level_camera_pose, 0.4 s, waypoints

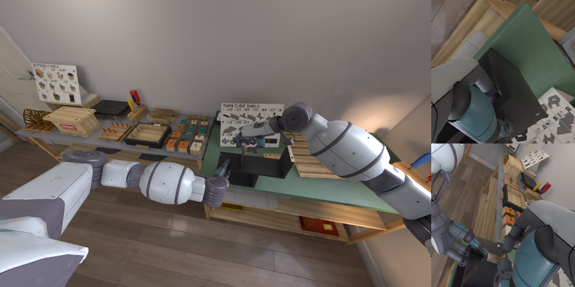R 136 482 443, -10 99 4, -90 -11 42, 1, tips 24 42 133, 27 74 135, 9 54 89. L 62 617 461, 40 0 92, 0 -100 0, 9, tips 20 -41 153, 25 -69 155, 6 -70 154. Base. Camera 757, 0 71 71, 100 0 0
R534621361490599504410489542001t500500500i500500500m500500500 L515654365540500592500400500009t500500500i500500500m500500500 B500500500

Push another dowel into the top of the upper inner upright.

R534617361490599504410489542003t500499500m500501503 L516654365540500592500400500000t503465485i504523490m500512494
